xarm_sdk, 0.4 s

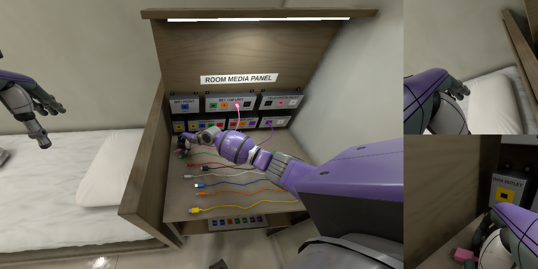R 574 -133 816, 4 53 -85, 100 1 5, 15, tips 17 26 106, 17 68 108, 6 43 75, -10 40 66. L 468 152 1187, 0 0 -100, -100 0 0, 96, tips 15 12 123, 21 -106 124, 4 -106 125, -13 -107 122. Base. Head -27 46. Camera 130 -36 1377, 62 -31 -72, -45 -89 0
right.set_servo_cartesian([573.6, -133.4, 815.6, 176.5, -31.9, 92.3])
right.set_gripper_position(130)
right.move_thumb(16.9, 25.9, 106.5)
right.move_index(17.2, 67.9, 108.0)
right.move_middle(6.2, 43.3, 74.5)
right.move_ring(-9.9, 40.1, 66.4)
left.set_servo_cartesian([468.1, 152.5, 1187.1, -179.9, -0.1, -90.0])
left.set_gripper_position(850)
left.move_thumb(15.1, 12.0, 123.1)
left.move_index(21.1, -105.7, 124.2)
left.move_middle(4.0, -106.2, 125.3)
left.move_ring(-12.5, -106.9, 121.5)
base.move(0.0, 0.0, 0.0)
head.move(-26.8, 45.8)

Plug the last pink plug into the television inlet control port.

right.set_servo_cartesian([578.9, -130.1, 805.0, 176.5, -31.8, 92.3])
right.set_gripper_position(132)
right.move_thumb(17.0, 26.0, 106.9)
right.move_middle(6.2, 43.4, 74.8)
right.move_ring(-10.1, 40.6, 65.9)
left.set_servo_cartesian([468.2, 152.5, 1187.4, -179.9, -0.1, -90.0])
base.move(-0.1, 0.1, 0.0)
